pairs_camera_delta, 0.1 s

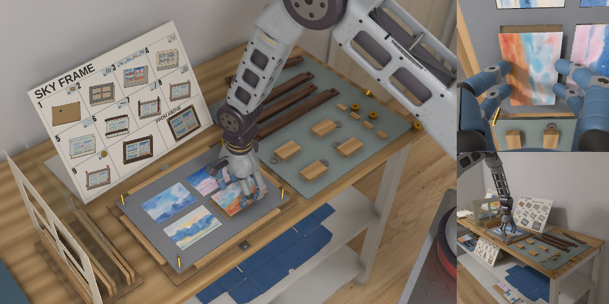R 25 91 1411, 0 69 72, -64 -55 53, 55, tips 18 -36 146, 18 36 147, -18 36 147, -18 -38 146. Base. Camera 1919, 0 -70 -72

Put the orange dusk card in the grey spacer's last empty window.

position x=-5 y=+6 z=-3 rotation rx=-0.3 ry=-0.2 rz=+0.3 grip=-15 thumb thumb_x=+0 thumb_y=+5 thumb_z=-1 index index_x=+0 index_y=-10 index_z=-1 middle middle_x=+0 middle_y=-10 middle_z=-1 ring ring_x=+0 ring_y=+11 ring_z=-1 | base forward=+0 left=+0 turn_left=+0.0
